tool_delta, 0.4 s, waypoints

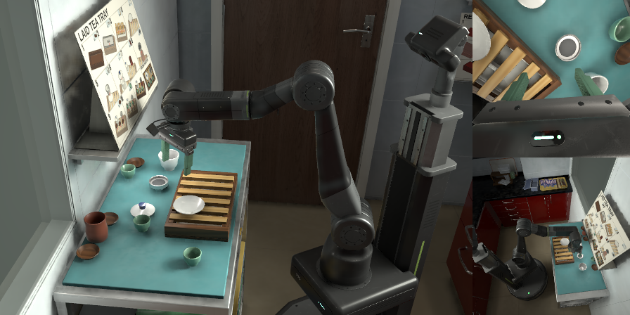R -157 823 1300, -8 100 3, -73 -8 67, 84. Base. Camera 927, 1 52 85, 100 -2 0

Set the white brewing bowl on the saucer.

R438605517503518543500
